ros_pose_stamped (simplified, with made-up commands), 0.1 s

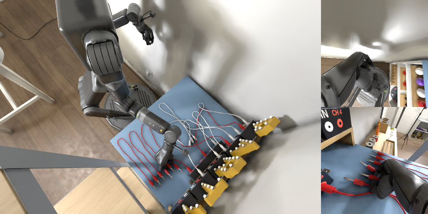R 144 -620 -4, 17 -39 -90, -91 -41 0, 1, tips 18 35 106, 18 57 107, 7 43 69, -10 40 61, -21 40 55. L 260 115 110, 3 -64 -77, -54 -66 53, 8, tips 18 -31 106, 18 -63 108, 7 -44 74, -10 -41 66, -21 -39 60. Base. Camera 77 -608 940, 13 33 -94, 96 -30 3
right_pose: {position: {x: 0.1443, y: -0.6201, z: -0.0036}, orientation: {x: 0.818, y: -0.532, z: 0.182, w: 0.120}}
right_gripper: {position: 0.0007}
right_thumb: {thumb_x: 0.0177, thumb_y: 0.0346, thumb_z: 0.1060}
right_index: {index_x: 0.0184, index_y: 0.0574, index_z: 0.1071}
right_middle: {middle_x: 0.0068, middle_y: 0.0433, middle_z: 0.0689}
right_ring: {ring_x: -0.0097, ring_y: 0.0403, ring_z: 0.0608}
right_little: {little_x: -0.0209, little_y: 0.0399, little_z: 0.0552}
left_pose: {position: {x: 0.2604, y: 0.1145, z: 0.1100}, orientation: {x: 0.904, y: -0.260, z: 0.109, w: 0.322}}
left_gripper: {position: 0.0077}
left_thumb: {thumb_x: 0.0175, thumb_y: -0.0307, thumb_z: 0.1063}
left_index: {index_x: 0.0182, index_y: -0.0630, index_z: 0.1082}
left_middle: {middle_x: 0.0065, middle_y: -0.0437, middle_z: 0.0737}
left_ring: {ring_x: -0.0098, ring_y: -0.0406, ring_z: 0.0659}
left_little: {little_x: -0.0213, little_y: -0.0388, little_z: 0.0595}
base: {forward: 0.0000, left: 0.0000, turn_left: 0.000}

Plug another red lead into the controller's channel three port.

right_pose: {position: {x: 0.1444, y: -0.6199, z: -0.0043}, orientation: {x: 0.818, y: -0.532, z: 0.182, w: 0.119}}
right_gripper: {position: 0.0000}
right_thumb: {thumb_x: 0.0187, thumb_y: 0.0460, thumb_z: 0.0998}
right_index: {index_x: 0.0203, index_y: 0.0466, index_z: 0.1016}
right_middle: {middle_x: 0.0068, middle_y: 0.0433, middle_z: 0.0668}
right_ring: {ring_x: -0.0097, ring_y: 0.0403, ring_z: 0.0586}
right_little: {little_x: -0.0208, little_y: 0.0399, little_z: 0.0537}
left_pose: {position: {x: 0.2603, y: 0.1144, z: 0.1100}, orientation: {x: 0.904, y: -0.260, z: 0.109, w: 0.322}}
left_gripper: {position: 0.0078}
left_thumb: {thumb_x: 0.0180, thumb_y: -0.0307, thumb_z: 0.1061}
left_index: {index_x: 0.0182, index_y: -0.0637, index_z: 0.1082}
left_middle: {middle_x: 0.0065, middle_y: -0.0430, middle_z: 0.0737}
left_ring: {ring_x: -0.0099, ring_y: -0.0403, ring_z: 0.0652}
left_little: {little_x: -0.0211, little_y: -0.0388, little_z: 0.0597}
base: {forward: 0.0000, left: 0.0001, turn_left: 0.000}
